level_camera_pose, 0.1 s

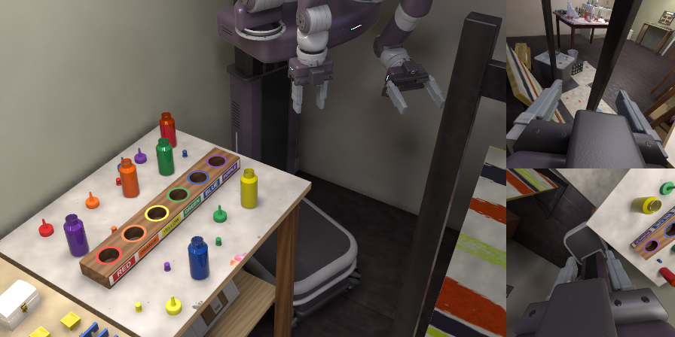R 135 762 1226, 1 100 1, -95 1 -31, 50. L 423 787 1265, 25 26 -93, -97 0 -26, 94. Base. Camera 997, 0 62 79, 100 0 0
R534690557501600501405501469050 L606697566525526407403500474094 B500500500

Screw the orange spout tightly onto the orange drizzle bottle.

R520694554500600500401500488050
